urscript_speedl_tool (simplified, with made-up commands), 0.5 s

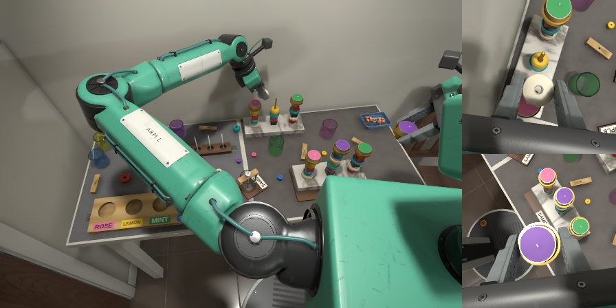R 366 450 377, -48 87 14, 28 0 96, 46. L 84 594 688, 48 87 11, 22 0 -98, 36. Base. Camera 788, -4 81 59, 100 4 0

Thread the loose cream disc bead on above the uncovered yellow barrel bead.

right: speedl(in_tool([0.000, 0.000, 0.000, 0.00, 0.00, 0.00]), a=5)
right: rq_move(179)
left: speedl(in_tool([0.023, 0.005, 0.030, 0.02, 0.01, -0.03]), a=5)
left: rq_move(198)
set_base([0.000, 0.000, 0.000])
